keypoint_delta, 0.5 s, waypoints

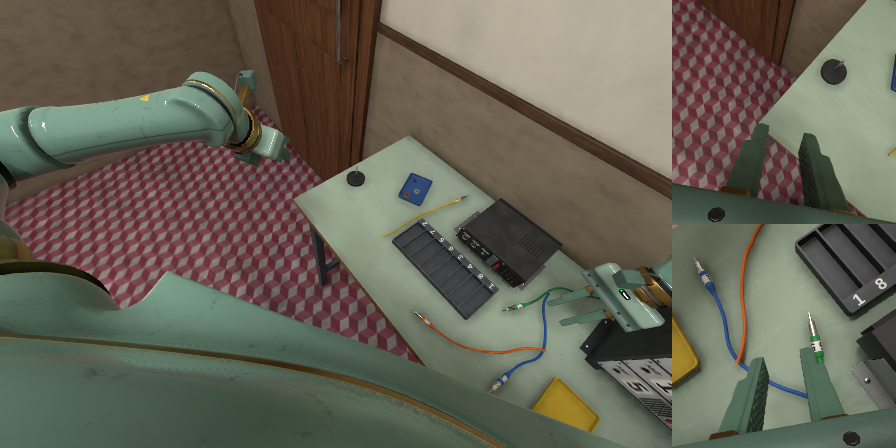R 469 544 115, -51 85 -11, -23 -1 97, 28. L -124 387 412, 24 83 51, 90 0 -43, 27. Base. Camera 1431, 0 86 52, 100 0 0

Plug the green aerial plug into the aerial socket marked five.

R491513507499500494498500512 L500500500 B500500501
